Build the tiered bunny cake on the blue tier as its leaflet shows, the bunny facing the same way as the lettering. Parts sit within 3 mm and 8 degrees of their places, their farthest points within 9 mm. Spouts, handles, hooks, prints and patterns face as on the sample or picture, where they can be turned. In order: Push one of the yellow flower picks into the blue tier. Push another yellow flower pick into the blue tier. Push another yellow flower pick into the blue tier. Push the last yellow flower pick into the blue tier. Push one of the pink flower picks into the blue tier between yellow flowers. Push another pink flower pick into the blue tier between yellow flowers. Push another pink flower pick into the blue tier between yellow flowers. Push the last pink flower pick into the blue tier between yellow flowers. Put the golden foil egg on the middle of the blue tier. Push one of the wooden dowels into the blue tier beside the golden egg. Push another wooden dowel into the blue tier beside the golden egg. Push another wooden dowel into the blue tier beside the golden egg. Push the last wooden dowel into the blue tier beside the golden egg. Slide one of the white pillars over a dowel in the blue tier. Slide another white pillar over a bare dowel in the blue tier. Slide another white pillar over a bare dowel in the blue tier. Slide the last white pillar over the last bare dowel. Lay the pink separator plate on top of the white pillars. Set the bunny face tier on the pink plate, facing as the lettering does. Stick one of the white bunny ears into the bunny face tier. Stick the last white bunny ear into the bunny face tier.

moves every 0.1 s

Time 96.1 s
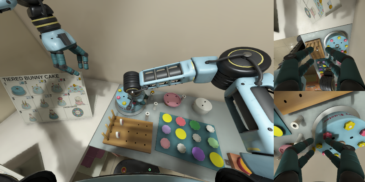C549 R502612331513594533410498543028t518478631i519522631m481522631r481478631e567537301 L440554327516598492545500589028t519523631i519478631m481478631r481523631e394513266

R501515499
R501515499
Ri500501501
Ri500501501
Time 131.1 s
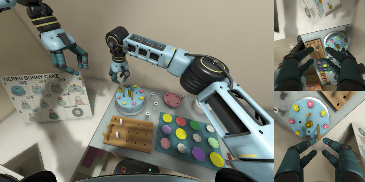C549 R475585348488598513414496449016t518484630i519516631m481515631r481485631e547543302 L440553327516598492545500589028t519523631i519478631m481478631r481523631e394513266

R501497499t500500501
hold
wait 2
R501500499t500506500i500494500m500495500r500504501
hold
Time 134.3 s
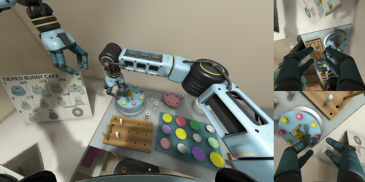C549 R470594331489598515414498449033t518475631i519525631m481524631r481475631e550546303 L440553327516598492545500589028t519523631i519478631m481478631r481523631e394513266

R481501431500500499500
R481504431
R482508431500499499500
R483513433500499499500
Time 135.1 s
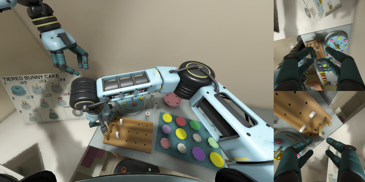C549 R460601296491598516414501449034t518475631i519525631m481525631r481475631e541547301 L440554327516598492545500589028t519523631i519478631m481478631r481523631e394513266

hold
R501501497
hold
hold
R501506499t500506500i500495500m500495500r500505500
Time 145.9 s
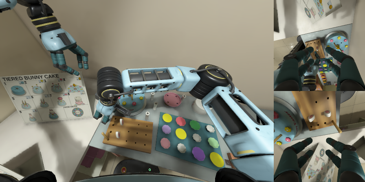C549 R466595300472595511458498409034t519475631i519525631m481524631r481475631e555551303 L440554327516598492545500589028t519523631i519478631m481478631r481523631e394513266

R475515449503485503500
R482516462502489503500
R490512478501493502500
R496507489
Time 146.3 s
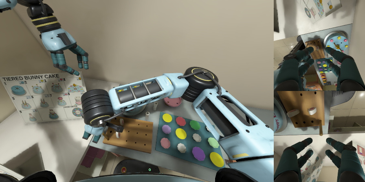C549 R457600284467594509474500403034t519475631i519525631m481524631r481475631e548553303 L440554327516598492545500589028t519523631i519478631m481478631r481523631e394513267

hold
hold
hold
R501507499t500505500i500495500m500496500r500504500
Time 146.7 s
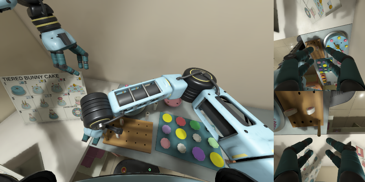C549 R457601283467594509475500403033t519475631i519525631m481524631r481475631e547553303 L440554327516598492545500589028t519523631i519478631m481478631r481523631e394513266

R501513500
R501519500t500505500i500495500m500496500r500504500
R501519500t500505500i500495500m500496500r500504500
R501516499t500505500i500495500m500496500r500504500
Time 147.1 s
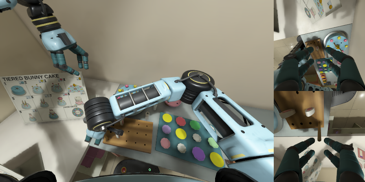C549 R457606283467594509475500403022t519481631i519519631m481520631r481479631e547556303 L440554327516598492545500589028t519523631i519478631m481478631r481523631e394513266

R501511499t500505500i500495500m500496500r500504500
R501507499t500505500i500495500m500496500r500504500
Rt500505500i500495500m500496500r500504500
Rt500505500i500495500m500496500r500504500
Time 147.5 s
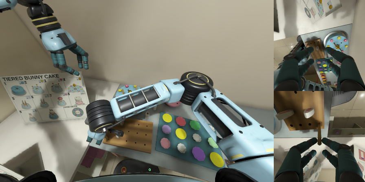C549 R457609283467594509475500403009t519488631i519513631m481515631r481485631e547557302 L440554327516598492545500589028t519523631i519478631m481478631r481523631e394513266

Rt500505500i500495500m500496500r500504500
Rt499500500i500501500m500496500r500504500
R501497499i500500499m500496500r500504500
R501487499t500499499i500500499m500496500r500499500
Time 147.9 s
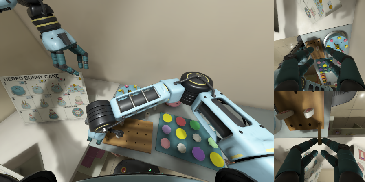C549 R457609283467594509475500403009t518489631i519514631m481511631r481488631e547557303 L440554327516598492545500589028t519523631i519478631m481478631r481523631e394513266

R501475499m500496500
R501464499m500496500
R502459501500501500500t500501500i500499500m500499500r500501500
R504457509t500510496i500484493m500486493r500516493
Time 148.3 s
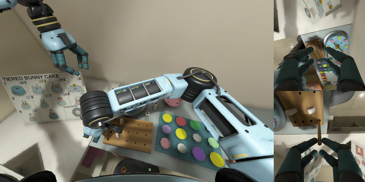C549 R457598283467594509475500403008t518489631i519513631m481507631r481488631e547553303 L440554327516598492545500589028t519523631i519478631m481478631r481523631e394513266

R507457520500502500500t500520490i500471484m500474483r500530484
R512457534500503500500t500525485i500464475m500468475r500534476
R515456545500505500500
R518456552500505500500
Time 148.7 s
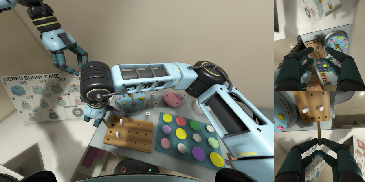C549 R460584294467594510471500404003t518492629i519511630m481503629r481493629e551548303 L440554327516598492545500589028t519523631i519478631m481478631r481523631e394513266

R519458556500506500500i500465475
R520461558501506500500
R520463559501506500500
R520466561501506500500
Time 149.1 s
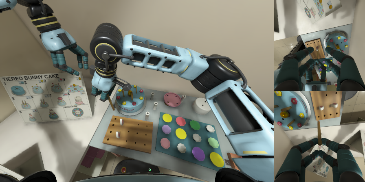C549 R466572313468594512466500406003t518492629i519511630m481503629r481493629e556543303 L440554327516598492545500589028t519523631i519478631m481478631r481523631e394513266

R521469562500506500500
R521474564501507500500
R522480565501507500500
R522488567501507500500
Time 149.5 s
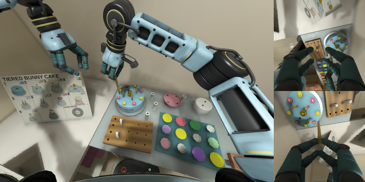C549 R472564334469594513459499409003t518492629i519511630m481503629r481493629e557539302 L440554327516598492545500589028t519523631i519478631m481478631r481523631e394513266

R522497567501507500500
R521513564501507500500
R520529557501506500500
R516545545502505500500
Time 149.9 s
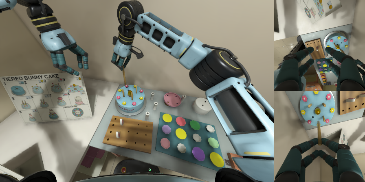C549 R479568354470594515453499412003t518492629i519511630m481503629r481493629e554539302 L440554327516598492545500589028t519523631i519478631m481478631r481523631e394513266

R512555532
R507553518
R504545509
R502528502501501500500
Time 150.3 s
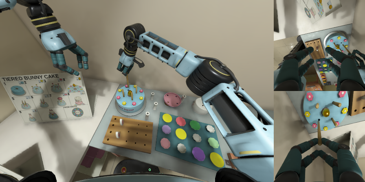C549 R481584361470594517451500413003t518492629i519511630m481503629r481493629e555547303 L440554327516598492545500589028t519523631i519478631m481478631r481523631e394513266

Rt500520489i500467478m500472480r500529481
R501505498t500515493i500474485m500480487r500521487
Rt500509496i500482491m500488493r500513493
hold
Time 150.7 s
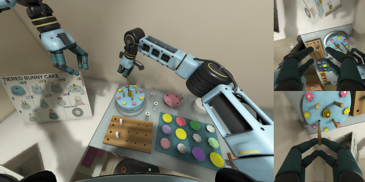C549 R481586361470594517451500413004t518491630i519511630m481504629r481493629e556549303 L440554327516598492545500589028t519523631i519478631m481478631r481523631e394513266

Rm500487493
R501500499499500500500
R501502500498500501500
hold
R501502499498500501500
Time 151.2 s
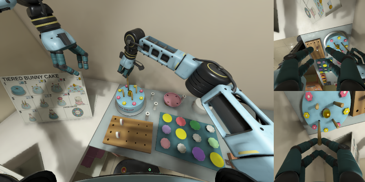C549 R481587361470594516451499413004t518490630i519511630m481504629r481493629e555549303 L440554327516598492545500589028t519523631i519478631m481478631r481523631e394513266

R501502499
R501505499
R501508499
R501510499
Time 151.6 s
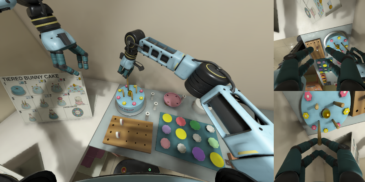C549 R481588361469594515451497413004t518490630i519511630m481504629r481493629e555550303 L440554327516598492545500589028t519523631i519478631m481478631r481523631e394513266

R502509498
R502506498
hold
Rt500513494i500479489m500483490r500517491
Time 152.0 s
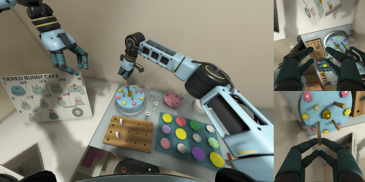C549 R481590361469594515451497413004t518490630i519511630m481504629r481493629e555551304 L440554327516598492545500589028t519523631i519478631m481478631r481523631e394513266

Rt500515493i500475486m500479487r500521488
Rt500518491i500472483m500476484r500524485
Rt500514493i500477487m500480488r500520489
Rt500505498i500492497m500493497r500507497
R501501499500501500500t500499500i500501500m500501500r500499500
Rt500497500i500503500m500504500r500497500
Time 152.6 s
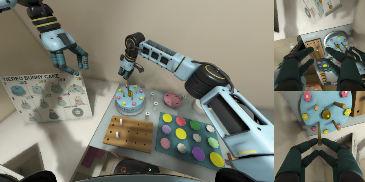C549 R481590361470594515450497413007t518489630i519512630m481505629r481492629e555551304 L440554327516598492545500589028t519523631i519478631m481478631r481523631e394513266

R501500499t500497500i500503500r500497500
R501493499
R501485498500499500500m500502500
R501480497t500499501m500506501r500497501
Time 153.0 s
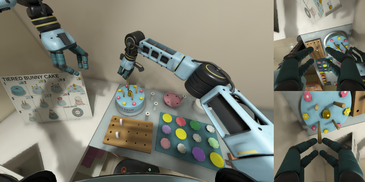C549 R481588361470594514450497413011t518487630i519515630m481508629r481489629e555550303 L440554327516598492545500589028t519523631i519478631m481478631r481523631e394513266

R501480497t500498501m500507501r500496501
R501486498i500501501m500506502
Rr500497501
Rm500502501
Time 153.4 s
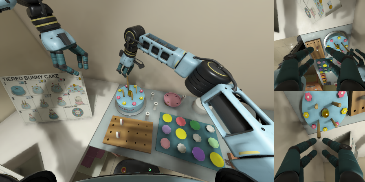C549 R481584361470594514451497413014t518485631i519516631m481515631r481485631e554548303 L440554327516598492545500589028t519523631i519478631m481478631r481523631e394513266

Rt500499500
hold
R502499498
hold
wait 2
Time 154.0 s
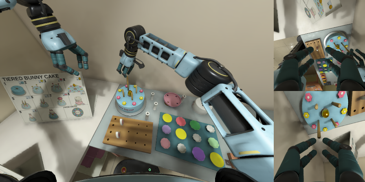C549 R481584361470594514451497413015t518485631i519516631m481515631r481485631e554547303 L440554327516598492545500589028t519523631i519478631m481478631r481523631e394513266

R500500499t500504500i500494500m500495500r500504500
R500501499501500500500
Rt500504500i500494500m500495500r500504500
Rt500504500i500494500m500495500r500504500
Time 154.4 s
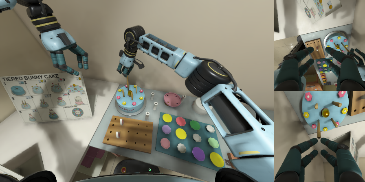C549 R481584361470594515451498413005t518489631i519510631m481510631r481489631e554548303 L440554327516598492545500589028t519523631i519478631m481478631r481523631e394513266

Rt500504500i500494500m500495500r500504500
R501501499t500504500i500495500m500495500r500504500
R501508499t500504500m500496500r500504500
R501515499t500501500i500497499m500498499r500501500
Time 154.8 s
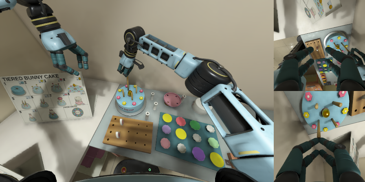C549 R481586361470594515451498413000t518493631i519506632m481506632r481492631e554548303 L440554327516598492545500589028t519523631i519478631m481478631r481523631e394513266

R501522499t500506497i500490495m500491495r500509496
R501525499t500506497i500489495m500489495r500510496
R501526499t500507497i500488494m500489495r500511495
R502526498t500507497i500487494m500488495r500512495
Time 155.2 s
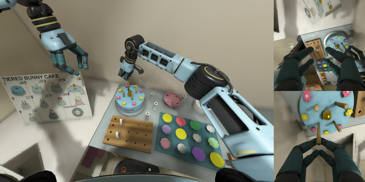C549 R481594361470594515451498413000t518493631i519505631m481505631r481493631e555552303 L440554327516598492545500589028t519523631i519478631m481478631r481523631e394513266

R502525499t500508496i500486493m500487494r500513494
R502523499t500509496i500485492m500486493r500514493
R501516499t500510495i500484491m500485492r500515492
Rt500511495i500483490m500484491r500516491
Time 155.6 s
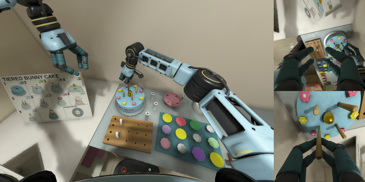C549 R481601361470594515451498413000t518494630i519504631m481505631r481494631e556555303 L440554327516598492545500589028t519523631i519478631m481478631r481523631e394513266

Ri500482490m500482491r500517491
Rt500512494i500481489m500481489r500518490
Rt500513494i500479488m500480489r500520489
Rm500480488
R502497499t500511495i500482490m500483490r500517491
R502492498t500501498i500495496m500495496r500506496
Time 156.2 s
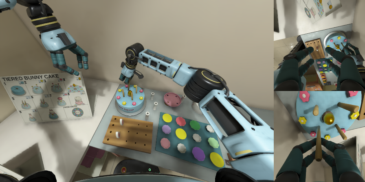C549 R481601361470594515451498413000t518494630i519504631m481504631r481494631e556556303 L440554327516598492545500589028t519523631i519478631m481478631r481523631e394513266

R503487498t500491500i500509499m500510499r500492499
R503484497t500488500i500515500m500514500r500487500
R504483497t500490501m500513501
R504483497
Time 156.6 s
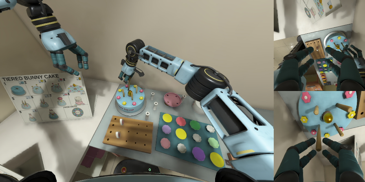C549 R481596361470594515451498413019t518482631i519517631m481517631r481483630e557554303 L440554327516598492545500589028t519523631i519478631m481478631r481523631e394513266

R503483498r500497501
R503483498i500501500
R503486498
R502491498
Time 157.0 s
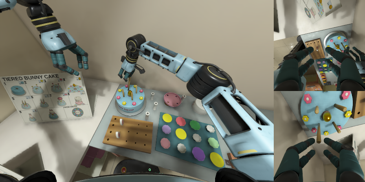C549 R482592360470594515451498413021t518481631i519519631m481519631r481481631e557551303 L440554327516598492545500589028t519523631i519478631m481478631r481523631e394513266

hold
hold
hold
R506498497
R510498495
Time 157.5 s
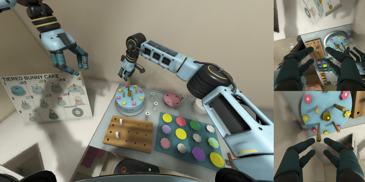C549 R482591360470594515451498413021t518481631i519519631m481519631r481481631e558551303 L440554327516598492545500589028t519523631i519478631m481478631r481523631e394513266

R510498495
hold
hold
hold
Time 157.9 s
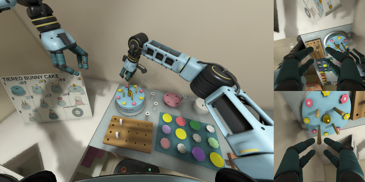C549 R484590359470594515451498413021t518481631i519519631m481519631r481481631e560551303 L440554327516598492545500589028t519523631i519478631m481478631r481523631e394513266

hold
Rt500504500i500495500m500495500r500505500
hold
Rt500504500r500506500
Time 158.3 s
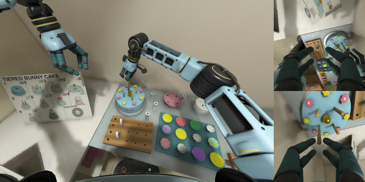C549 R484590359470594515451498413016t518484631i519516631m481516631r481484631e560551303 L440554327516598492545500589028t519523631i519478631m481478631r481523631e394513266

Rt500504500i500495500m500495500r500506500
Rt500504500i500495500m500495500r500506500
Rt500504500i500495500r500506500
Rt500505500i500495500m500495500r500506500
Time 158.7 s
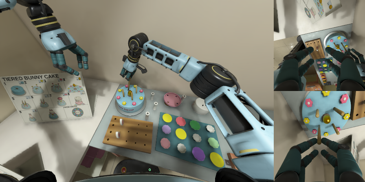C549 R484590359470594515451498413007t518488631i519512631m481511631r481490631e560551303 L440554327516598492545500589028t519523631i519478631m481478631r481523631e394513266

Rt500499500i500501500m500495500r500506500
hold
Rt500502499i500496499m500499500r500502499
Rt500513495i500481492m500485492r500516491
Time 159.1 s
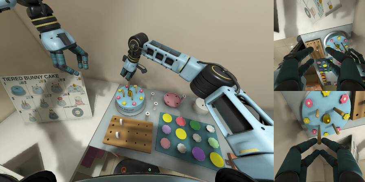C549 R484590359470594515451498413008t518488631i519512631m481508631r481494632e560551303 L440554327516598492545500589028t519523631i519478631m481478631r481523631e394513266

Rt500522489i500468481m500472481r500529480
Rt500524487i500466477m500468477r500532476
Ri500466477
Rt501516492i500475484m500473482r500528481
Rt501518489i500472480m500470478r500531477
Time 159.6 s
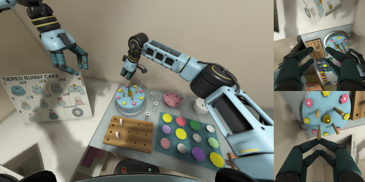C549 R484590359470594515451498413000t518495629i519505629m481506630r481496630e560551303 L440554327516598492545500589028t519523631i519478631m481478631r481523631e394513266

R499500500499500499500t500520488i500469477m500467475r500533474
R495500502498500496500t500521487i500468476m500466474r500534473
R491500504497500492500
R488500504496500490500
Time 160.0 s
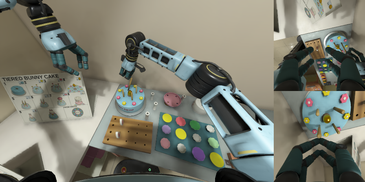C549 R483591360474596512451498413000t518495629i519505629m481506630r481496630e555550303 L440554327516598492545500589028t519523631i519478631m481478631r481523631e394513266

R490500502496500491500t500515491i500475483m500473481r500528480
R493501501497500493500t500509495i500483490m500481489r500519488
Rt500502499i500493496m500491495r500510494
R500501499t500496501i500502500m500500499r500500499
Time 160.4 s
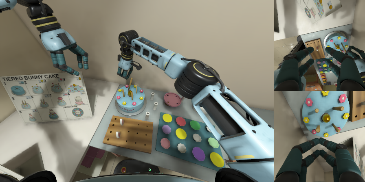C549 R481591361482598509451499413000t518493629i519505629m481507630r481496630e545547302 L440554327516598492545500589028t519523631i519478631m481478631r481523631e394513266

Ri500503500m500500499
Rt500498502i500502502m500501501r500497501
Rr500498501
Rt500501501
Rt500492500i500509500m500510500r500489500
R502499498500501500500t500488500i500514500m500513500r500485500
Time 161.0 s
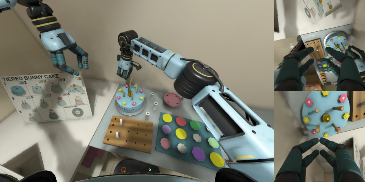C549 R480591361482598509451499413003t518490631i519509631m481510631r481491631e544547302 L440554327516598492545500589028t519523631i519478631m481478631r481523631e394513266

Ri500512500
Rr500493500
Rm500502500r500498500
R505499497502501503500
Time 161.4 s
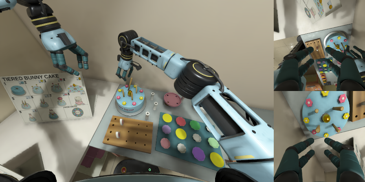C549 R480591361482598509450499413026t518479631i519521631m481521631r481479631e544547302 L440554327516598492545500589028t519523631i519478631m481478631r481523631e394513266

R509499495504501507500
R513499494505501510500t500501500i500499500
R515499493505502512500m500499500r500501500
R515498492505502512500
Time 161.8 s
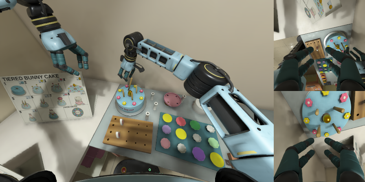C549 R483591360474596514449499414025t518480631i519521631m481521631r481479631e556550303 L440554327516598492545500589028t519523631i519478631m481478631r481523631e394513266

R514498492505503512500
R514498492506502511500
R513498493505502511500
R510498494
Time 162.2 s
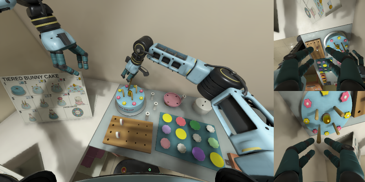C549 R487590358463590521447498415024t518480631i519520631m481520631r481480631e569554303 L440554327516598492545500589028t519523631i519478631m481478631r481523631e394513266

R506499497502501505500
R503499498
hold
hold
